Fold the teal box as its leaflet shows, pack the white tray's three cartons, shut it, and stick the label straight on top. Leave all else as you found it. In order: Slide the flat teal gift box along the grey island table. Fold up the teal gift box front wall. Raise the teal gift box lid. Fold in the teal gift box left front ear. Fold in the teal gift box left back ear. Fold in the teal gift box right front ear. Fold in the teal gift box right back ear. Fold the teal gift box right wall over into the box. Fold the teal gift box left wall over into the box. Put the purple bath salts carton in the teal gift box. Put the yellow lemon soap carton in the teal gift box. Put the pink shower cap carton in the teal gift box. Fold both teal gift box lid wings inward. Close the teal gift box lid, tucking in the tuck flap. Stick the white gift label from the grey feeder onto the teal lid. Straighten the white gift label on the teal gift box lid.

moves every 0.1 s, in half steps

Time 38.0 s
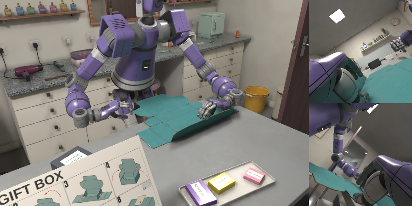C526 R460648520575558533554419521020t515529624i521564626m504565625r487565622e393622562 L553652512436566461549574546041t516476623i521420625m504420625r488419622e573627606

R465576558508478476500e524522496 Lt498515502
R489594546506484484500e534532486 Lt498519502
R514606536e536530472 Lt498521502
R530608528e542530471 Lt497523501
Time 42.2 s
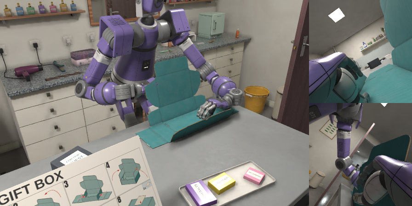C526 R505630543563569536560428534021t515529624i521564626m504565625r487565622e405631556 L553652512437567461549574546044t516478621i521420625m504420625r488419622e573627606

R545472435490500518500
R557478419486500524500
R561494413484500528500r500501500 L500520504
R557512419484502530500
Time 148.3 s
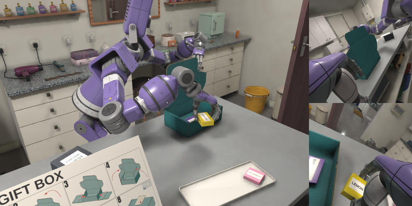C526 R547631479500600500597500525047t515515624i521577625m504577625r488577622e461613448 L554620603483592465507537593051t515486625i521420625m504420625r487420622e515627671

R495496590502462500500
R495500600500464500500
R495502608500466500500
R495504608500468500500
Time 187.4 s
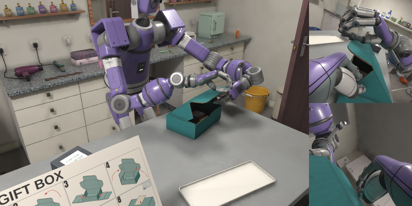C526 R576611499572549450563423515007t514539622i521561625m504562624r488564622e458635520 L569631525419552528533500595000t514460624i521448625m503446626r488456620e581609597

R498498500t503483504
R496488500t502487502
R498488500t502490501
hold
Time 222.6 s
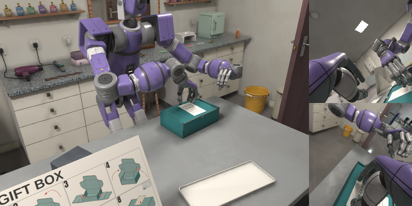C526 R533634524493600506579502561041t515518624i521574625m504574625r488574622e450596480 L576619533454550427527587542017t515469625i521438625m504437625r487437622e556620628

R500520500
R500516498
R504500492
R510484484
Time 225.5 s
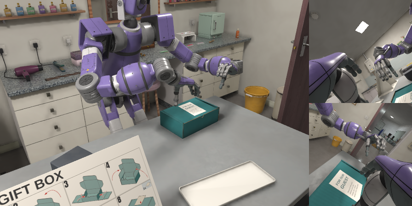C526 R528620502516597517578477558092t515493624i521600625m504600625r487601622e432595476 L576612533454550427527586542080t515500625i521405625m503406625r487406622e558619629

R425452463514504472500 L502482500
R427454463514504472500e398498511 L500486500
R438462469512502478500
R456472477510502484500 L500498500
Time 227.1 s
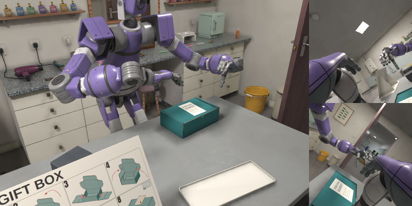C526 R512608493538588527571453552093t515493624i521600625m504600625r487601622e408596478 L576609533454550427527587542092t515507624i521400625m503400625r488399622e558618629

done
